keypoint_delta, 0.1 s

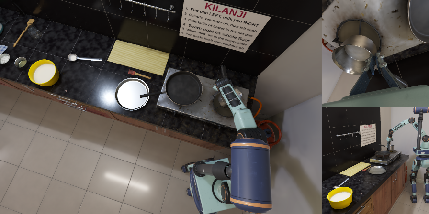R 405 1219 475, 28 93 23, -82 11 55, 7. Base. Camera 2244, 0 96 29, 100 0 0

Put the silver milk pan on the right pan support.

R504516494497500501509499494 B500500500
